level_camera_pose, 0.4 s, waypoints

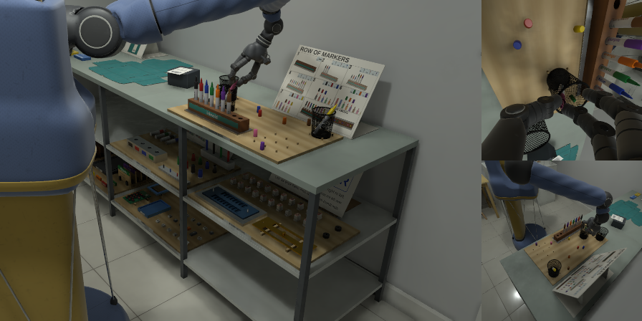R 14 527 1859, -49 87 -1, -71 -40 -58, 16, tips 0 -11 176, 15 45 178, -15 10 177. Base. Camera 1462, 2 43 90, 100 -4 0
R504632715451587499429460442016t500500500i500500500m500500500 B500500500

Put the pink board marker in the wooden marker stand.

R504631715452588499428460442001t500504500m500496499
